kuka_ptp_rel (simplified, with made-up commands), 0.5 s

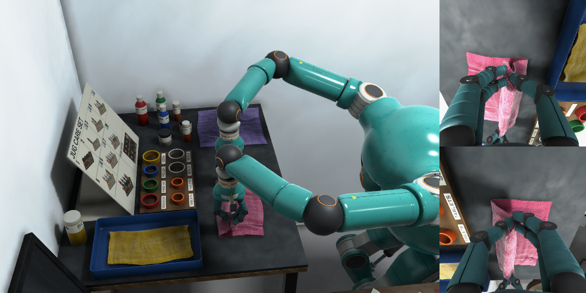R joints 134 59 -93 88 -72 84 56, 574 -136 71, 0 1 -100, -100 1 0, 0, tips 0 -6 146, 12 8 148, -12 9 147. L joints 129 46 -83 74 -78 90 55, 603 67 66, 1 -1 -100, 100 -2 1, 0, tips 0 2 144, 12 -15 145, -12 -13 146. Torso joints 307. Base. Camera 717 1055 1110, -7 -79 -61, -99 11 -3

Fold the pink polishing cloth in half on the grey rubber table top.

R: PTP_REL {A1 1.50, A2 3.73, A3 -2.39, A4 10.64, A5 -0.20, A6 -3.54, A7 6.12}
R: GRIP(0.3)
L: PTP_REL {A1 0.16, A2 3.45, A3 -1.45, A4 9.40, A5 0.98, A6 -2.23, A7 5.58}
SET_torso({t1 -1.5})
